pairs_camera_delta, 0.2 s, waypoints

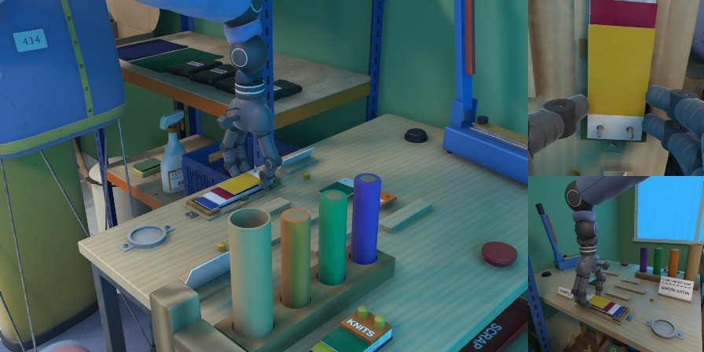R -25 -4 1298, 2 89 45, -68 -32 66, 51, tips 0 -37 176, 15 37 178, -15 37 178. Camera 603, -2 -90 -44

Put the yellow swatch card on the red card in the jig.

position x=+0 y=+1 z=+0 rotation rx=-0.1 ry=+0.1 rz=+0.0 grip=-14 thumb thumb_x=+0 thumb_y=+1 thumb_z=+0 index index_x=+0 index_y=-1 index_z=+0 middle middle_x=+0 middle_y=-1 middle_z=+0
